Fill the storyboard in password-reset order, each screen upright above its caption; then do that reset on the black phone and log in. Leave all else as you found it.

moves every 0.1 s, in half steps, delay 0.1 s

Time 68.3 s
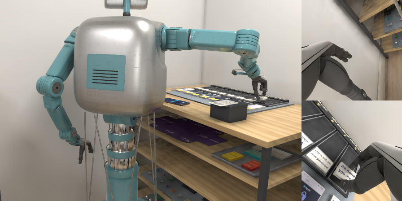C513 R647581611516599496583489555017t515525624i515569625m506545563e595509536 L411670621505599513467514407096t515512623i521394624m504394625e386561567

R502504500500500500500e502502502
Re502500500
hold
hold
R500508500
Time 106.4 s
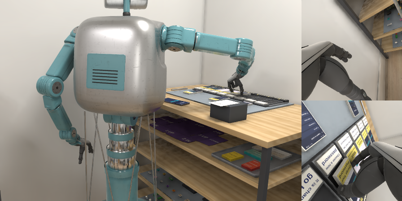C513 R630584662531593518445502583036t515511624i515579625m507545562e603518573 L411670621505599513467514407096t515512623i521394624m504394625e386561567

R502500496t499499500i500503500
R502498498502500500500t500498500i501503500
R502500500t500497500i501503500
Rm500500501
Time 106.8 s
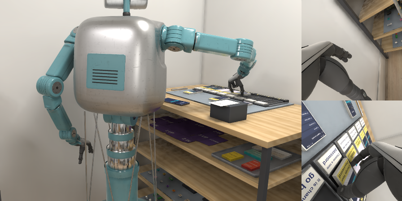C513 R630584662530593520445500583039t515510624i516583625m507545562e603518572 L411670621505599513467514407096t515512623i521394624m504394625e386561567

Rt500499500i500502500m500499502
hold
R498490496i499502500
R496472490i499503500
R489462470500500498500i500501500m500500502
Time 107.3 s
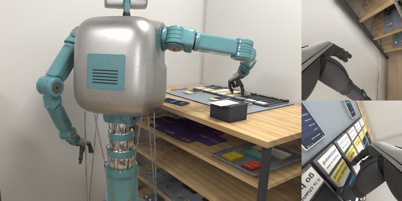C513 R630582661530593520445500583041t515509624i515585625m507544564e603517570 L411670621505599513467514407096t515512623i521394624m504394625e386561567

R478466439m500500506
R472478411502502498500
R468490399502502498500m500500506
R466498395502500498500m500499505
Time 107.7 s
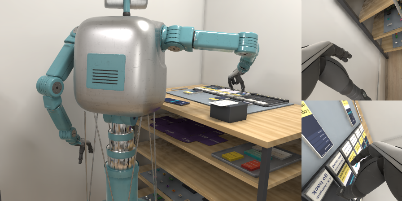C513 R625577645533592521446500584041t515509624i515585625m507544570e602509552 L411670621505599513467514407096t515512623i521394624m504394625e386561567

R464502394502500498500
R464504392502502498500e461456412
R464506392
R466506399502500498500
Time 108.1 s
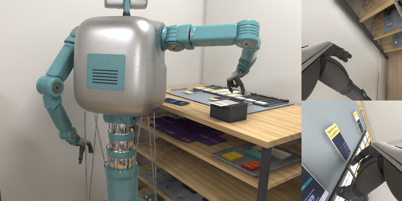C513 R617577622534591522447500585040t515509624i515585625m507543574e594499534 L411670621505599513467514407096t515512623i521394624m504394625e386561567

R470508405
R475514423500502500500
R482520445500502500500
R489520470
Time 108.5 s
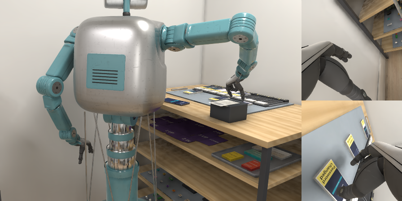C513 R612580606536591522447500585040t515509624i515585625m507543574e585496522 L410670621505599513467514407096t515512623i521394624m504394625e386561567

R496510488
hold
hold
hold
R502516502
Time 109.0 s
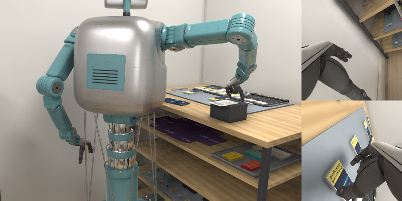C513 R611581604536591522447500585040t515509624i515585625m507543574e584497521 L411670621505599513467514407096t515512623i521394624m504394625e386561567

R504530502
R504532502
R502524500t500503500i500497500
R500514500t500505500i500495500
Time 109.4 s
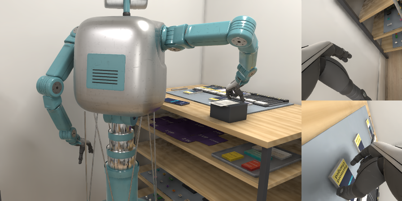C513 R612586605536591522447500585040t515509624i515585625m507543574e586500522 L411670621505599513467514407096t515512623i521394624m504394625e386561567

R500508500i500495500
Rt500504500i499495500
Rt500501500i500499500
Rt500504500i500495500m500500499
Rt501509499i501491499m500500497
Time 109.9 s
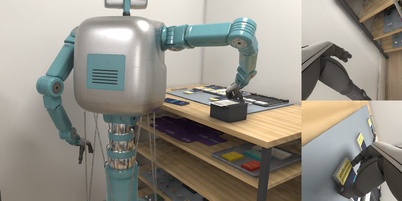C513 R612588605536591522447500585034t515512624i515580625m507543573e586501523 L410670621505599513467514407096t515512623i521394624m504394625e386561567

R500502500t501510499i501490499
Rt501511499i501489499m500500497
Rt501511499i501488499m500500497
R500492500m500500497
R502476500m500500497
R510462512
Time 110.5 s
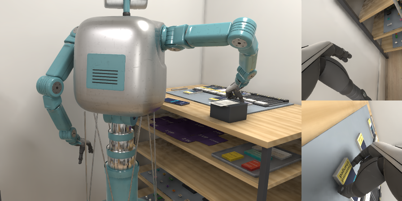C513 R612587605536591522447500585033t515513624i515579625m507543568e586500522 L411670621505599513467514407096t515512623i521394624m504394625e386561567

R519454531498500500500t501512499i501489499m500500497
R532458555496500500500
R545470576494500502500
R555482586494498502500m500501498
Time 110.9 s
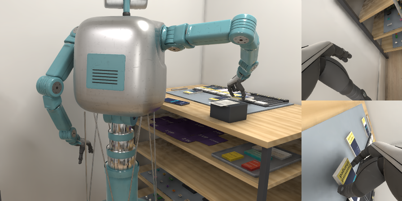C513 R617578612536591520447502585033t515513624i515579625m507543565e591498529 L410670621505599513467514407096t515512623i521394624m504394625e386561567

R556488590494498500500
R556492590494500500500
R556496590494500500500m500501499
R555500586494498500500
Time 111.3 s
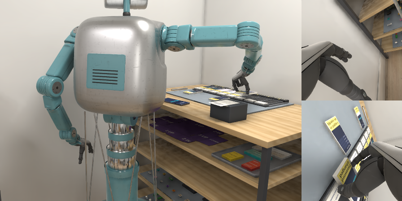C513 R629576631534593516446505584033t515513624i515579625m507544564e600506547 L411670621505599513467514407096t515512623i521394624m504394625e386561567

R549508580
R538520560498500500500
R523532535
R509528514
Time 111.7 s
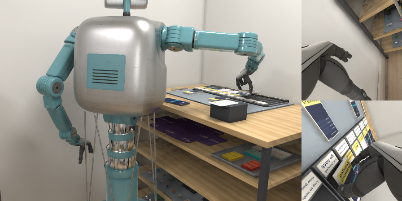C513 R638579646533593514446507584034t515513624i515579625m507545563e603513562 L411670621505599513467514407096t515512623i521394624m504394625e386561567

R504516504500500498500
hold
hold
hold
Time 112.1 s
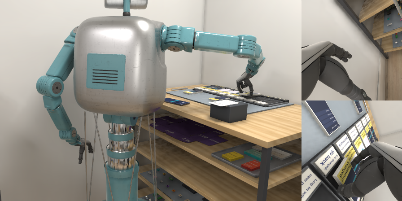C513 R638582647534593514446507584034t515513624i515579625m507545563e603514563 L411670621505599513467514407096t515512623i521394624m504394625e386561567

R502506498500498500500
R504514498500496500500
R504512500
R502506502
R500502506
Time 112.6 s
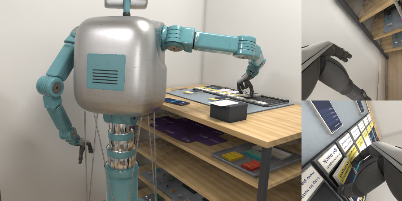C513 R639584647534593515444507583034t515513624i515579625m507545563e603515564 L411670621505599513467514407096t515512623i521394624m504394625e386561567

R502502508500500502500t500509499i501491499
R504504506506500504500t500503500i500497500
R504504500512500506500t499500500i500501500
R504502498510500504500t499500500i500502500
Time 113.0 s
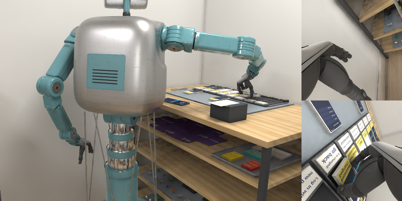C513 R639584648532593517444504583035t516511624i515579625m507545563e603516565 L411670621505599513467514407096t515512623i521394624m504394625e386561567

R504500498504500502500t499499500i500503500
Rt499498500i500503500
Rt499497500i500503500
hold
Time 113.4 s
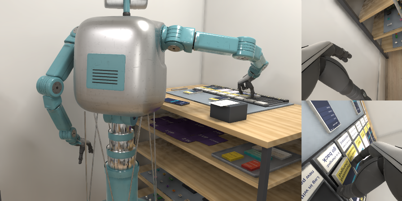C513 R640584648530593520444501583038t515510624i515582625m507545563e603516565 L411670621505599513467514407096t515512623i521394624m504394625e386561567

Rt500499500i500503500
hold
R496490502i500503500
R488472506i500503500
R467462517i500503500m500500501
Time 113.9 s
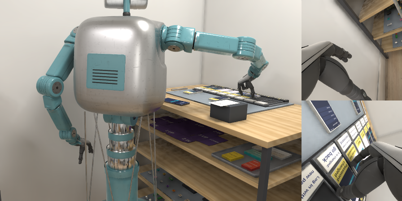C513 R639583648530593520444501583041t515508624i515584625m507545563e603515564 L411670621505599513467514407096t515512623i521394624m504394625e386561567

R437468529i500501500m500499505
R414480541502500498500t500501500i500499500m500500506
R402490546i500499500m500500506
R398494548502498498500m500500506
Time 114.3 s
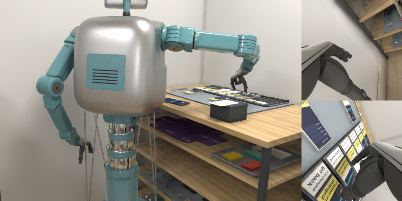C513 R625577654531593520444501583041t515509624i515585625m507544568e603513562 L410670621505599513467514407096t515512623i521394624m504394625e386561567

R396498548502498498500
R394500548m500499504
R396502548502500500500e502504538
R396502550502500498500e500512546
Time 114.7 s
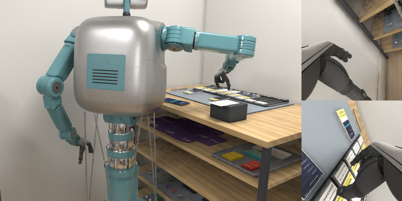C513 R604577664532592521443501582040t515509624i515585625m507544574e603515567 L411670621505599513467514407096t515512623i521394624m504394625e386561567

R398502550502500498500e498518552
R396506548502500500500e496522556
R398504548502500498500
R400506546502500498500
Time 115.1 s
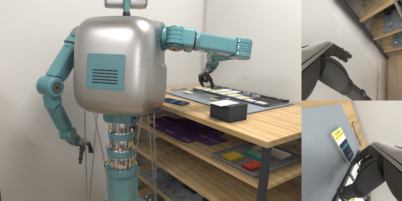C513 R582577674533591523443500582040t515509624i515585625m507543574e602519580 L411670621505599513467514407096t515512623i521394624m504394625e386561567

R406508544
R423512535502500500500
R445518526
R467518515
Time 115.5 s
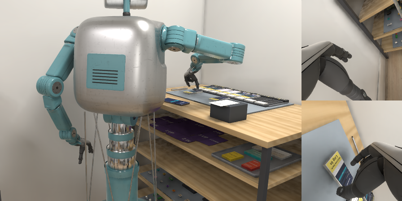C513 R564579683534591524443500582040t515509624i515585625m507543574e598525592 L410670621505599513467514407096t515512623i521394624m504394625e386561567

hold
hold
R500500500
R500500500
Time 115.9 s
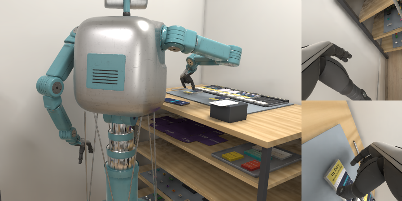C513 R561581684534591524443500582040t515509624i515585625m507543574e598527593 L411670621505599513467514407096t515512623i521394624m504394625e386561567

R500502500
R502516500
R502528502
R500530502
R500524500t500502500i500498500
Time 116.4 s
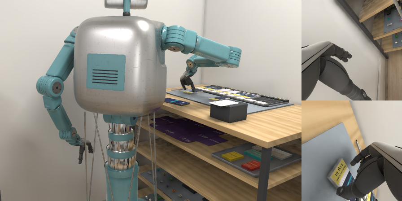C513 R561586684534591524443500582040t515509624i515585625m507543574e597529593 L411670621505599513467514407096t515512623i521394624m504394625e386561567

R500516500t500504500i500495500
R500508500t500504500
Rt500504500i500495500
R500502500i500496500
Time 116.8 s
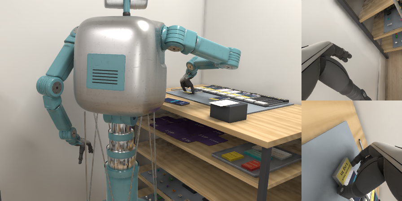C513 R561588684534591524443500582035t515511624i515580626m507543574e597530593 L410670621505599513467514407096t515512623i521394624m504394625e386561567

Rt501500500i500499500
Rt501505500i501495500m500500499
Rt501509499i501491499m500500497
Rt501511499i501490499
Rt501512499i501488499m500500497
R502492498m500500497
R504476498m500500497
R518462491m500500497
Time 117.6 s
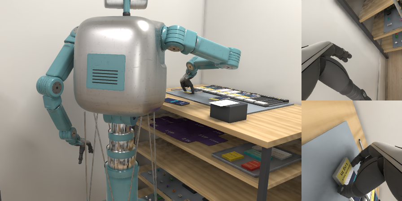C513 R562587684534591524443500582033t515513624i515579626m507544570e597529593 L411670621505599513467514407096t515512623i521394624m504394625e386561567

R541458476
R564466461m500500497
R582474451498500500500
R590484446496502500500
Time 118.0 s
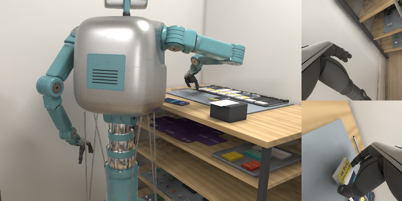C513 R571579678534591524443500582033t515512624i515578626m507544567e601522582 L411670621505599513467514407096t515512623i521394624m504394625e386561567

R594488444496502500500m500500497
R596492444496502500500
R596492444496502500500
R594494444496502502500m500501499
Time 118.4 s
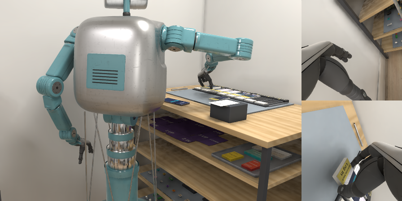C513 R591577667534591521444502583033t515512624i515578626m507544564e603515567 L411670621505599513467514407096t515512623i521394624m504394625e386561567

R594496444496500502500
R594498444494500500500
R594498444
R592498444496502500500
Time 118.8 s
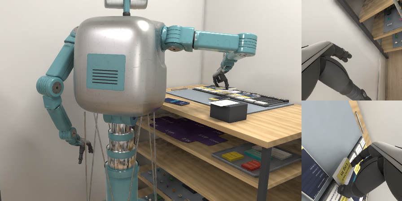C513 R611576655534592518444504583034t515512624i515578626m507544563e603511558 L411670621505599513467514407096t515512623i521394624m504394625e386561567

R594498444496502500500
R594500444496502500500
R594502444496502500500
R590506446496500500500
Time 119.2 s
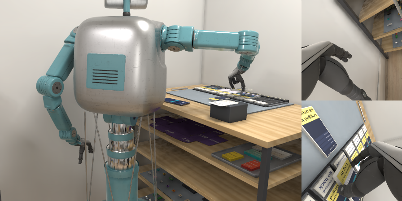C513 R631576643534593515446506584034t515512624i515578626m507545563e602510554 L411670621505599513467514407096t515512623i521394624m504394625e386561567

R582512449496500500500
R566520461
R543530476
R520528489
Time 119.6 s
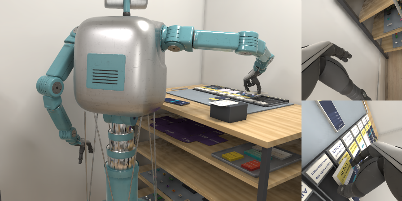C513 R646579633533593514446507584034t515512624i515578626m507545563e602512557 L411670621505599513467514407096t515512623i521394624m504394625e386561567

hold
R500504498
hold
hold
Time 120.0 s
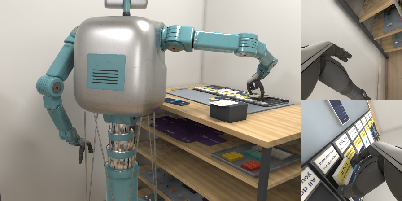C513 R648581632534593513446508584034t515512624i515578626m507545563e602512557 L410670621505599513467514407096t515512623i521394624m504394625e386561567

R500508500502498500500
R498514498
R498514498502498502500
R500506500
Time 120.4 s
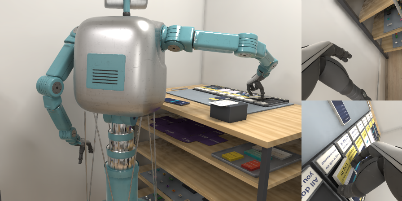C513 R648583632533593515445507583034t515512624i515578626m507545563e602513558 L411670621505599513467514407096t515512623i521394624m504394625e386561567

R502502506
R502500510t501509499i501492499
R502502506506500504500t500503500i500497500
R504504500512500506500t499500500i500501500
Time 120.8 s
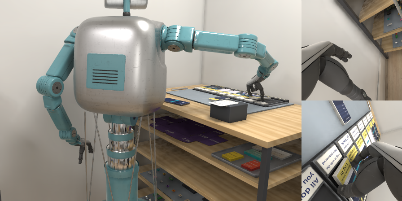C513 R648584633533593515445506583034t516512624i515578626m507545563e603514559 L411670621505599513467514407096t515512623i521394624m504394625e386561567

R504504496510500504500t499499500i500502500
R502500496504500502500t499499500i500502500
Rt499498500i500503500
Rt499496500i500504500
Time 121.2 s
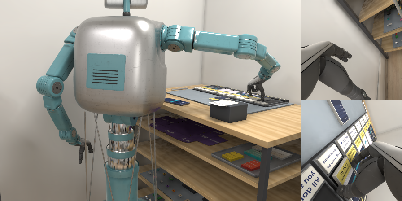C513 R648584633529593520445499583037t515510624i515581626m507545563e603514559 L411670621505599513467514407096t515512623i521394624m504394625e386561567

Rt500497500m500500501
Rt500499500i500503500m500499503
Rt500501500i500503500
R496490502i500504500
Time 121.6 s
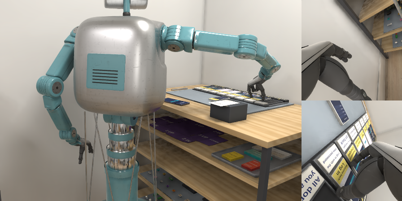C513 R649584633530593520445499583041t515508624i515583626m507544565e603514559 L411670621505599513467514407096t515512623i521394624m504394625e386561567

R490472502
R470462503m500500501
R442466504502498498500i500499500m500500504
R416478505m500500506
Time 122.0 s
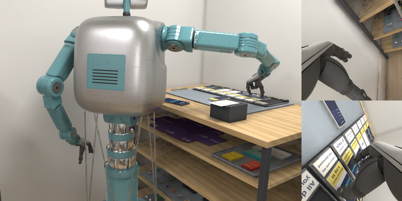C513 R644579633530593520445500583041t515508624i515586626m507543566e602510553 L411670621505599513467514407096t515512623i521394624m504394625e386561567

R400490504502498496500m500500506
R392498506m500500504
R390500508502496498500m500500503
R390502508502496498500
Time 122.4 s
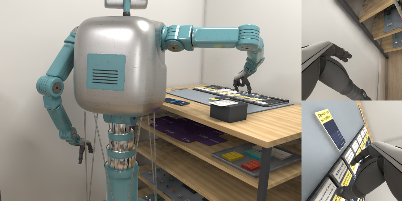C513 R624577634532592522444500583040t515508624i515585626m507543573e599503544 L411670621505599513467514407096t515512623i521394624m504394625e386561567

R390506508
R396508508502498498500
R404508508502498498500
R422512505502498498500
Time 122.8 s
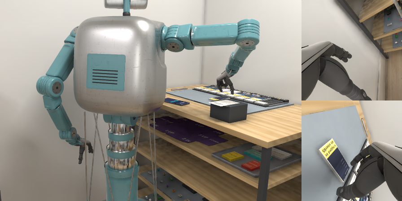C513 R602578636534591524442500582040t515508624i515585626m507543574e598499543 L411670621505599513467514407096t515512623i521394624m504394625e386561567

R444520504
R468520503
hold
R496502500
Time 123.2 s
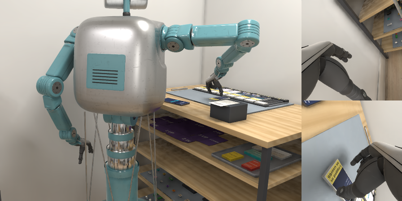C513 R591581636534591525442500581040t515508624i515585626m507543574e599502544 L411670621505599513467514407096t515512623i521394624m504394625e386561567

hold
hold
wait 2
R502502500
hold
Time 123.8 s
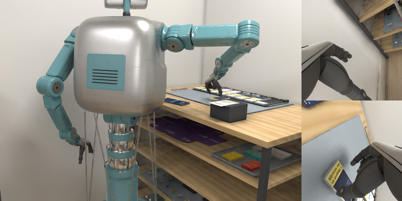C513 R591581636534591525442500581040t515508624i515585626m507543574e599502544 L411670621505599513467514407096t515512623i521394624m504394625e386561567

hold
hold
R502516498
R506530498
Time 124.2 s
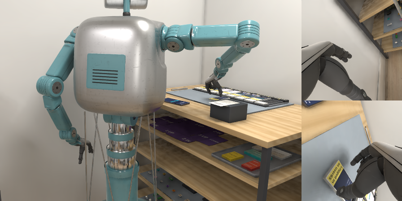C513 R591582636534591525442500581040t515508624i515585626m507543574e599502545 L410670621505599513467514407096t515512623i521394624m504394625e386561567

R506532498
R502524500t500502500i500499500
R498514500t500504500i500497500
R500508500t500504500
